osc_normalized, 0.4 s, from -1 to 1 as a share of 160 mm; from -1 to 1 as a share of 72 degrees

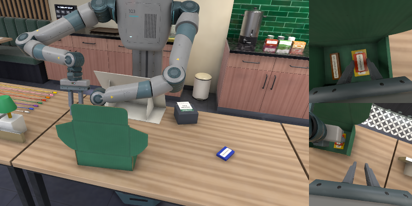R 470 -280 151, 25 1 -97, 6 -100 1, 32. L 587 -126 33, 21 1 -98, 5 -100 0, 47. Base. Camera 1335 181 724, -87 -7 -48, -11 99 4

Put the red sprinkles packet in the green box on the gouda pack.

[0.000, 0.000, 0.000, 0.000, 0.000, 0.000, 0.50, 0.002, 0.006, -0.003, 0.000, 0.000, 0.000, 0.28, 0.000, 0.000, 0.000]
